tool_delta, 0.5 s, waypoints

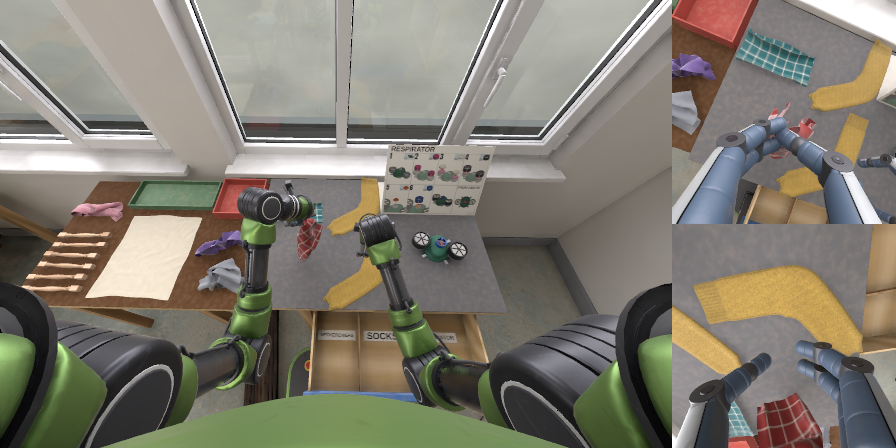R 92 739 383, -8 100 1, -11 0 -99, 27, tips 0 -23 145, 12 21 147, -12 21 147. L -109 620 417, -6 93 37, 96 -5 26, 0, tips 0 1 143, 12 -6 148, -12 -10 144. Base. Head 0 57. Camera 1651, 0 84 54, 100 0 0

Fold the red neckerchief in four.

R530508525500501496501t500500500i500500500m500500500 L484525493496507522501t500479486i500524487m500515493 B500500500
